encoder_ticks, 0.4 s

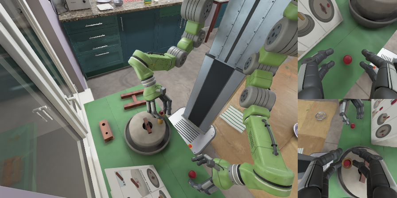R joints -7 -19 77 60 92 -135 75, 471 12 163, 0 63 -77, 100 -1 -1, 22, tips 19 -19 147, 18 19 147, -18 19 147, -18 -20 147. L joints 28 -22 80 41 76 -118 46, 513 259 59, 28 -51 -81, -87 -49 0, 70, tips 18 43 147, 18 -43 147, -18 -43 147, -18 42 147. Torso joints 682. Base. Camera 749 223 672, -43 -48 -76, -76 65 1
1965,1826,2921,2734,3092,507,2900,22,19,-19,147,18,19,147,-18,19,147,-18,-20,147,2363,1799,2954,2514,2911,701,2575,70,18,43,147,18,-43,147,-18,-43,147,-18,42,147,682,0,0,2048

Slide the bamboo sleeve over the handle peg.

1966,1826,2923,2732,3093,506,2902,35,19,-27,147,18,27,147,-18,20,145,-18,-19,144,2357,1803,2940,2516,2901,718,2565,57,18,35,147,18,-35,147,-18,-35,147,-18,34,147,682,0,0,2048
